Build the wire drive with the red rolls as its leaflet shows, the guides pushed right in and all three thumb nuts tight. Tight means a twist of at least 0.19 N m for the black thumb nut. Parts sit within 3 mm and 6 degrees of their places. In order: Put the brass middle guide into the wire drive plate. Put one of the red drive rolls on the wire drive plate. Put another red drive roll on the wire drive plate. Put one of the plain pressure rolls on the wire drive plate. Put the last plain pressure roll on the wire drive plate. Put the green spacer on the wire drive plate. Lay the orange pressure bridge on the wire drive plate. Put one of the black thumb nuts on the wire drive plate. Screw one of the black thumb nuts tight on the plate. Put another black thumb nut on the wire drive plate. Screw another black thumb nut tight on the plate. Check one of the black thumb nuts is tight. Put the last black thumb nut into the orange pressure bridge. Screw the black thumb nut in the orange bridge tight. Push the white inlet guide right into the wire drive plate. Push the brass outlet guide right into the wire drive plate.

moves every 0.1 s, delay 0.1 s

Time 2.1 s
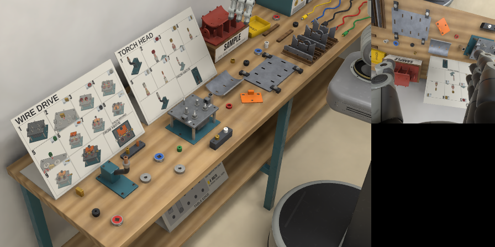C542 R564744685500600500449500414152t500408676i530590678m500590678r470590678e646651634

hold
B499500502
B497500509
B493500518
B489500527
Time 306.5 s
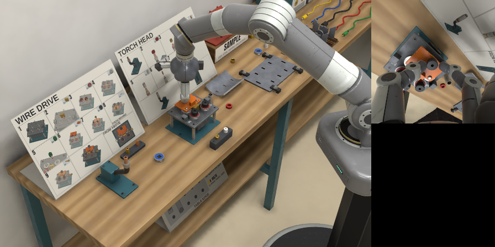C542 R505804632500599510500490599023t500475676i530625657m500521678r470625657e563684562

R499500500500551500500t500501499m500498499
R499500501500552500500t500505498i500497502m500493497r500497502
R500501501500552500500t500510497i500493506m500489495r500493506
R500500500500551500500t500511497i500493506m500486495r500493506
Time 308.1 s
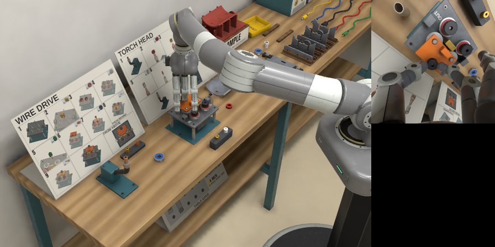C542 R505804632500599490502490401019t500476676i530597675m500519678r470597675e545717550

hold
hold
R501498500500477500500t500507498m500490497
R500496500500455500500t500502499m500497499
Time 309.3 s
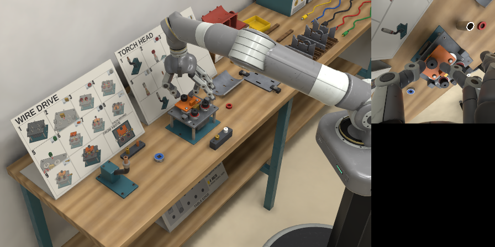C542 R505803631510599501599490508028t500472676i530605671m500524678r470605671e551702554

R501500500500448500500i500515489r500515489
R500499499500448500500i500512491
R500500499500448500500r500508494
R501501500500448500500i500503497r500504497
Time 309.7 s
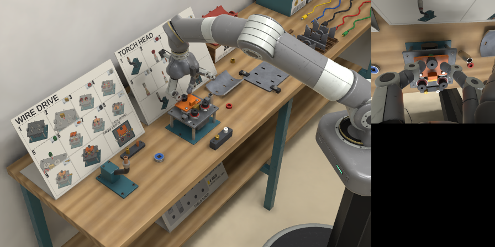C542 R505803632507599508562490577029t500472676i530623659m500525678r470622660e556693556

R501502500500449500500i500501499
R501503500500452501500
R500502499500471501500
R500500499500491500500r500501499
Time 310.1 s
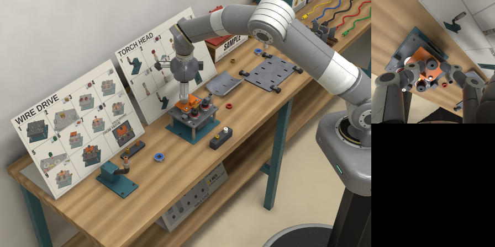C542 R505804632499599510494490599029t500472676i530625657m500525678r470624658e563685562

hold
R500500500
Rr500502498
hold
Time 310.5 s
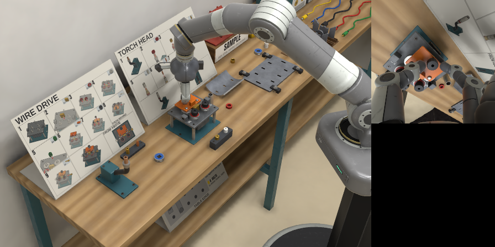C542 R505804632499599510491490599029t500472676i530625657m500525678r470623659e564684563

Rt500504500m500495500r500502498
R500500500500501500500
R500500500500514500500t500504500m500495500r500502498
R500500500500535500500t500499500m500495500
R499500500500548500500m500499500
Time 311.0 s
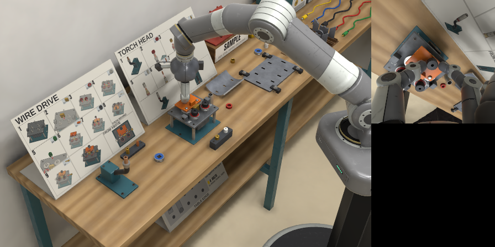C542 R505804632500599510500490599023t500475676i530625657m500521678r470622659e563685562

R499501500500552500500t500504499i500499501m500495498r500502498
R499501500500552500500t500508498i500495505m500490496r500498501
R499500500500552500500t500511496i500493506m500486494r500494505
R500500501500552500500t500510497i500491507m500487495r500492506
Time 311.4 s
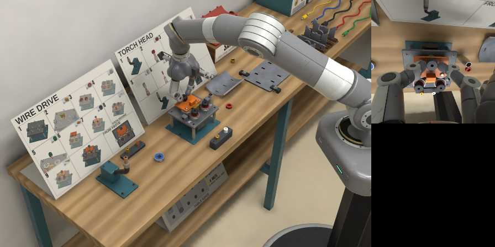C542 R505804632507599507570490571020t500475676i530624658m500519678r470620661e556694556

R500500501500551500500i500491507m500486495r500494505
R500500501500551500500i500494505r500496503
R500500501500552500500i500497502r500498501e489522498
R501500501500552500500r500498501
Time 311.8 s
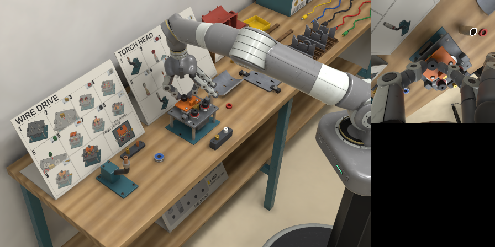C542 R505804632510599500599490499019t500476675i530610669m500518677r470610669e551703554

R501500501500552500500i500498501
R501500501500552500500i500497502r500496502
R501500501500552500500i500496502r500495503
R501501501500552500500i500496502r500495503
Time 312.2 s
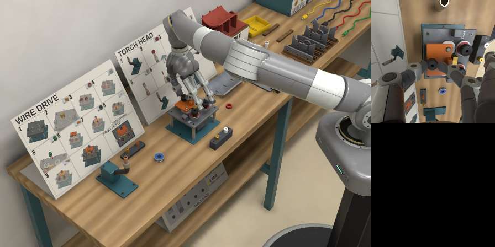C542 R505804632507599493568490427019t500476675i530607670m500518677r470607670e547711553

R501501501500552500500r500495503
R501500501500539500500i500496502
R501500501500518500500i500495502
hold
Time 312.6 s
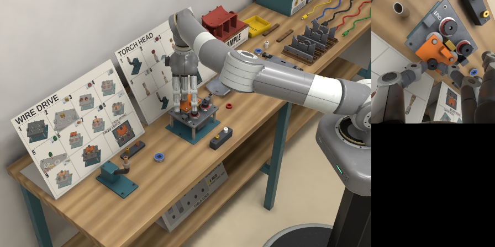C542 R505804632501599490502490401019t500476675i530603673m500519678r470602674e545718550

Ri500496502
Ri500495502
R501499500500488500500t500504499i500498501m500493498
R500497500500466500500t500499500i500502499m500499500
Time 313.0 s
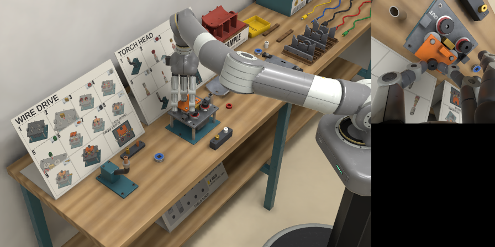C542 R505804632500599490501490401019t500476675i530596676m500519678r470601674e545718550

R500496500500452500500t500499500m500502500
R500496500500448500500t500497500m500503500
R500499500500447500500
R499500499500447500500i500502499m500503500r500502499
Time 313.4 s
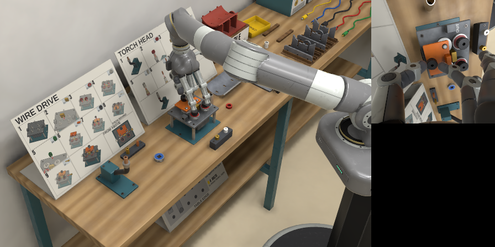C542 R505803632507599492566489426023t500474676i530599675m500521678r470601674e547711553

R499500499500448500500i500513492m500503500r500512492
R500499499500448500500i500516490m500503500r500518488e507485498
R500499499500448500500i500518488r500517487
R500500499500448500500i500514490r500513490
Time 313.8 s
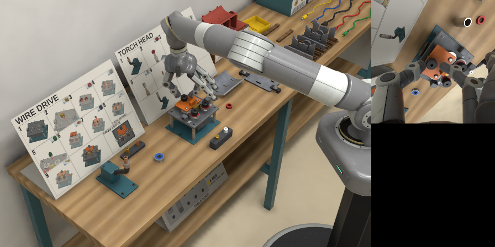C542 R505803632511599500599489498028t500473676i530611667m500524678r470614666e550704554

R500500500500448500500i500510492
R501499500500448500500i500506495r500505496
R501500499500449501500
R500501499500449501500r500501499
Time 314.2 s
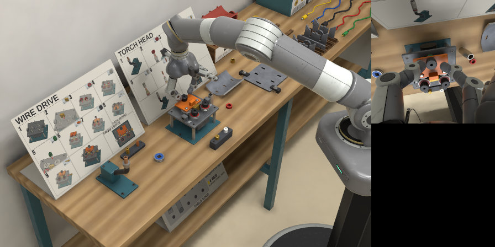C542 R505803632508599507570489571028t500473676i530623658m500525678r470624658e555695556

R500501500500448500500i500501499
R500502500500448500500
R501502500500460500500
R501501500500482500500
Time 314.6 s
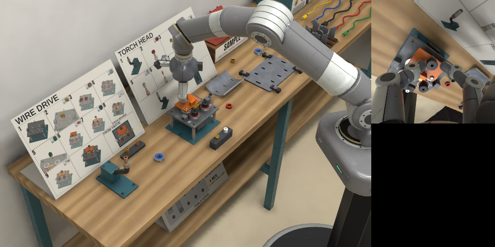C542 R505804632500599510500490599028t500473676i530624657m500525678r470624657e562686561

hold
hold
hold
Rt500505500m500495500
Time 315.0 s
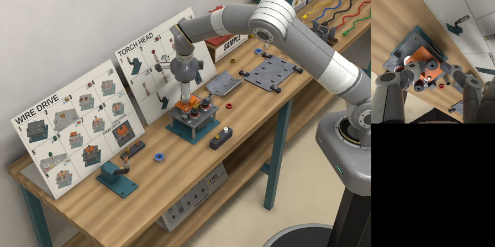C542 R505804632499599510491490599028t500473676i530624657m500525678r470625657e563684563

R500499499500505500500
R499500499500524500500t500505500m500495500
R499500500500543500500t500499500m500495500
R499500501500551500500t500503499i500500501m500496499
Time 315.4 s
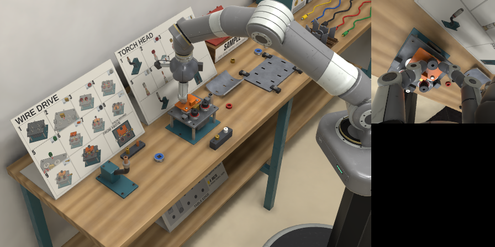C542 R505804631502600510516490598022t500475676i530625657m500521678r470625657e562686561

R499500501501552500500t500507498i500495504m500491497r500496503
R500501500500552500500t500511496i500493506m500487494r500493506
R500500500500552500500t500511496i500490509m500487495r500493506
R500500501500552500500t500511496i500493505m500486495r500492506
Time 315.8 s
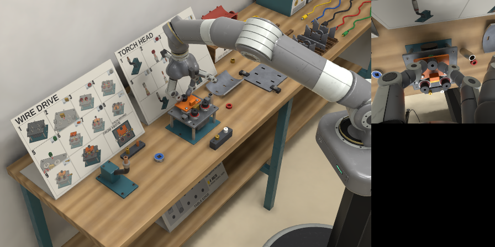C542 R505804632508599506582490556019t500476676i530616664m500519677r470620661e555695555

R500500501500552500500i500495504r500492506
R501500501500552500500i500494504r500492506
R501500501500552500500i500493505r500492505
R501500501500552500500i500495503r500492505
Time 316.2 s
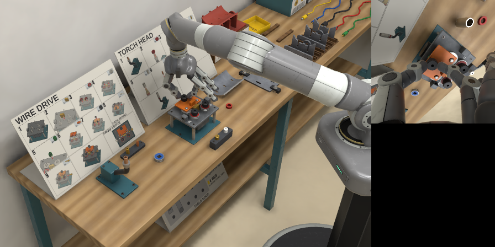C542 R505804632510599498597490479018t500477676i530610669m500518678r470611668e550704554

R501500501500551500500r500492505
R501501500500551500500i500501499r500492504
R501501500500552500500
R501500500500552500500e493519493
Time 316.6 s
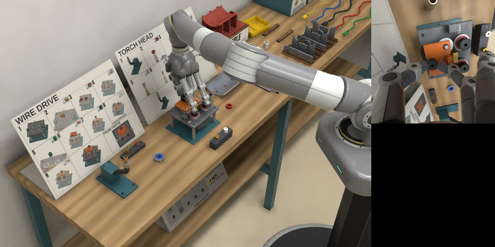C542 R505804632506599492552490415018t500477676i530602674m500519678r470601674e547712553

R501500500500548500500r500495502
R501500500500529500500
R501500500500510500500
hold
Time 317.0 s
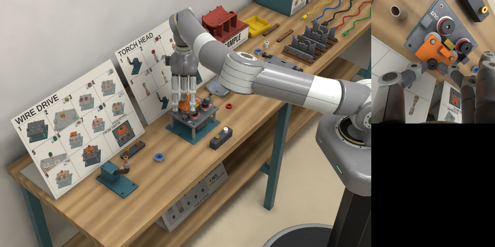C542 R505804632500599490499490401018t500477676i530603673m500519678r470596676e544718550

Rt500509497i500504497m500488496
R500500500500496500500t500507498i500503498m500490497
R500498500500477500500t500503499i500501499m500497499
R500496500500457500500t500499500i500501499m500501500
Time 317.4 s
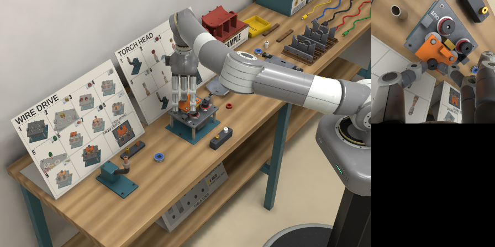C542 R505804632501599490506490401019t500477676i530602674m500519678r470595676e545718550

R500496500500449500500t500498500i500502499m500502500
R499498499500448500500t500496500m500504500
R499500499500448500500
R499500499500447500500t500498500i500510493m500504500r500511494
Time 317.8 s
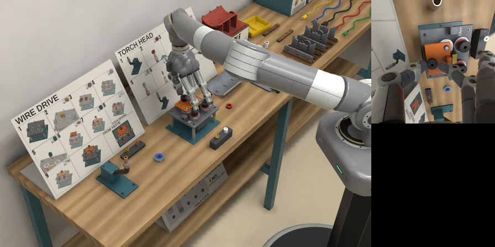C542 R505803632508599493574490433024t500474676i530602674m500521678r470595676e547710553

R500499499500447500500i500513491r500517491
R501499499500448500500i500516488m500502500r500517490
R500499500500448500500i500514489r500516490
R500500500500449500500i500508494r500514490
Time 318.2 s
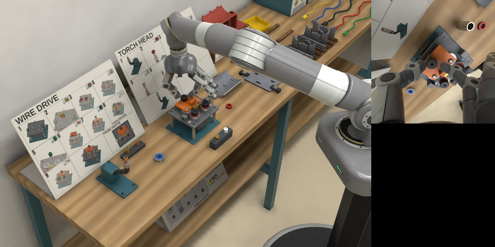C542 R505803632510599501599490508028t500473676i530613667m500524678r470611667e551702554

R501500499500449500500i500506495r500510492
R500499499500448500500r500505495
R500500499500448500500i500505496r500503497
R501501500500448500500r500505496
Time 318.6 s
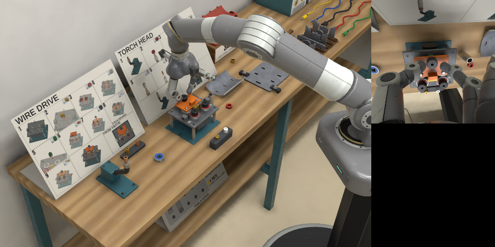C542 R505803632507599508563490577028t500473676i530617664m500525678r470620661e556693556

R501502500500448501500i500505496
R501502500500452501500i500505495r500504496
R500501500500471500500i500504496r500501499
R500501500500491500500
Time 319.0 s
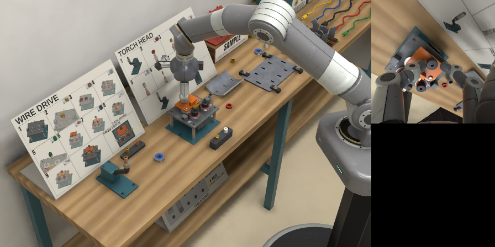C542 R505804632499599510494490599028t500473676i530621660m500525678r470625657e563685562

Ri500505496
hold
Rt500504500i500504497m500496500
R500500500500501500500t500505500m500495500
